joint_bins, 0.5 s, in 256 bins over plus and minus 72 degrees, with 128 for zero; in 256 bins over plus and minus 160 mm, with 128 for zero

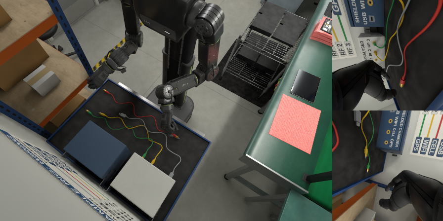R joints -1 -1 -27 124 -45 -76 -27, 471 -159 134, 35 -74 -57, 91 42 0, 13, tips 13 22 105, 13 57 106, 5 37 63, -8 34 56, -18 33 50. L joints -10 11 -14 120 -43 -78 -1, 418 303 47, 0 76 -65, -100 0 0, 16, tips 13 -20 105, 13 -60 106, 5 -36 62, -8 -34 55, -18 -33 50. Torso joints 916. Base. Camera 718 435 958, -37 -23 -90, -57 82 3

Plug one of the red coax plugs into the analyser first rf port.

128 128 128 128 128 128 128 40 128 128 128 128 128 128 128 128 128 128 128 128 128 128 128 126 129 128 120 126 136 135 40 128 127 128 128 130 128 128 128 128 128 128 128 128 128 128 128 128 128 128
